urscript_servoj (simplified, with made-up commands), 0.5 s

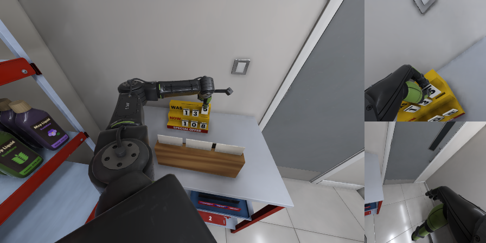R joints 145 51 -94 100 -77 98 -130, 406 -228 500, 0 0 -100, 100 0 0, 96, tips 15 -12 123, 21 106 124, 4 106 125, -13 107 122, -28 104 102. L joints 84 75 -84 100 46 -77 76, 515 501 173, 9 10 -99, -69 -71 -13, 0, tips 15 -37 125, 23 -52 126, 6 -52 126, -10 -43 56, -22 -42 51. Torso joints 453. Base. Head 57 41. Camera 68 72 579, 41 63 -66, 84 -55 0
right: servoj([2.5333, 0.8845, -1.6384, 1.7400, -1.3421, 1.7120, -2.2756])
right: rq_move(0)
right: set_thumb([0.015, -0.012, 0.123])
right: set_index([0.021, 0.106, 0.124])
right: set_middle([0.004, 0.106, 0.125])
right: set_ring([-0.013, 0.107, 0.122])
right: set_little([-0.028, 0.104, 0.102])
left: servoj([1.4581, 1.3171, -1.4579, 1.7491, 0.7951, -1.3434, 1.3185])
left: rq_move(255)
left: set_thumb([0.015, -0.037, 0.125])
left: set_index([0.023, -0.052, 0.126])
left: set_middle([0.006, -0.052, 0.126])
left: set_ring([-0.010, -0.043, 0.056])
left: set_little([-0.022, -0.042, 0.051])
set_torso([0.453])
set_base([0.000, 0.000, 0.0000])
set_head([0.9913, 0.7193])

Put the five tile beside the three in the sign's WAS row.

left: servoj([1.4123, 1.3208, -1.4704, 1.7348, 0.7733, -1.2681, 1.3359])
left: set_thumb([0.016, -0.047, 0.122])
left: set_index([0.023, -0.048, 0.124])
left: set_middle([0.006, -0.048, 0.124])
set_base([0.000, 0.000, -0.0004])
set_head([0.9895, 0.7192])
